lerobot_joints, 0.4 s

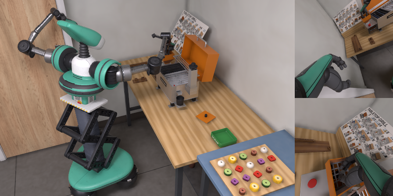R joints 95 38 -70 63 75 -70 13, 693 -233 236, -5 6 -100, 98 20 -4, 14, tips 15 30 125, 24 58 125, 7 59 126, -10 43 56, -22 41 51. L joints 82 112 -30 121 122 -87 1, 310 372 418, 0 0 -100, -94 34 0, 41, tips 15 -19 124, 24 -74 126, 7 -75 125, -10 -40 66, -22 -39 60. Torso joints 227. Base. Camera -1053 -1298 1265, 66 48 -58, 57 -82 -4
{"right_j1.pos": 94.6, "right_j2.pos": 37.9, "right_j3.pos": -69.8, "right_j4.pos": 62.9, "right_j5.pos": 75.2, "right_j6.pos": -69.8, "right_j7.pos": 12.9, "right_grip.pos": 14, "right_thumb_x.pos": 14.7, "right_thumb_y.pos": 29.5, "right_thumb_z.pos": 125.0, "right_index_x.pos": 24.2, "right_index_y.pos": 57.6, "right_index_z.pos": 125.2, "right_middle_x.pos": 6.7, "right_middle_y.pos": 59.0, "right_middle_z.pos": 125.6, "right_ring_x.pos": -10.0, "right_ring_y.pos": 42.5, "right_ring_z.pos": 56.2, "right_little_x.pos": -21.9, "right_little_y.pos": 41.5, "right_little_z.pos": 51.4, "left_j1.pos": 82.5, "left_j2.pos": 112.5, "left_j3.pos": -29.5, "left_j4.pos": 120.6, "left_j5.pos": 122.1, "left_j6.pos": -87.1, "left_j7.pos": 1.5, "left_grip.pos": 42, "left_thumb_x.pos": 15.2, "left_thumb_y.pos": -18.9, "left_thumb_z.pos": 124.3, "left_index_x.pos": 23.8, "left_index_y.pos": -74.2, "left_index_z.pos": 125.6, "left_middle_x.pos": 6.6, "left_middle_y.pos": -74.8, "left_middle_z.pos": 125.1, "left_ring_x.pos": -10.2, "left_ring_y.pos": -40.4, "left_ring_z.pos": 65.8, "left_little_x.pos": -21.7, "left_little_y.pos": -38.8, "left_little_z.pos": 59.5, "t1.pos": 227.1, "forward.pos": 0.0, "left.pos": 0.0, "turn_left.pos": 0.0}

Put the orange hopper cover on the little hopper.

{"right_j1.pos": 94.6, "right_j2.pos": 37.9, "right_j3.pos": -69.8, "right_j4.pos": 62.9, "right_j5.pos": 75.2, "right_j6.pos": -69.8, "right_j7.pos": 12.9, "right_grip.pos": 19, "right_thumb_x.pos": 14.7, "right_thumb_y.pos": 29.6, "right_thumb_z.pos": 124.5, "right_index_x.pos": 24.2, "right_index_y.pos": 62.7, "right_index_z.pos": 125.3, "right_middle_x.pos": 6.7, "right_middle_y.pos": 63.5, "right_middle_z.pos": 125.6, "right_ring_x.pos": -9.9, "right_ring_y.pos": 40.7, "right_ring_z.pos": 63.6, "right_little_x.pos": -20.9, "right_little_y.pos": 39.3, "right_little_z.pos": 56.5, "left_j1.pos": 82.5, "left_j2.pos": 112.5, "left_j3.pos": -29.5, "left_j4.pos": 120.6, "left_j5.pos": 122.0, "left_j6.pos": -87.1, "left_j7.pos": 1.5, "left_grip.pos": 42, "left_thumb_x.pos": 15.5, "left_thumb_y.pos": -19.1, "left_thumb_z.pos": 124.2, "left_index_x.pos": 23.7, "left_index_y.pos": -74.8, "left_index_z.pos": 125.8, "left_middle_x.pos": 6.6, "left_middle_y.pos": -74.7, "left_middle_z.pos": 125.1, "left_ring_x.pos": -10.2, "left_ring_y.pos": -40.4, "left_ring_z.pos": 65.2, "left_little_x.pos": -21.2, "left_little_y.pos": -39.3, "left_little_z.pos": 59.2, "t1.pos": 227.1, "forward.pos": 0.0, "left.pos": 0.1, "turn_left.pos": 0.0}
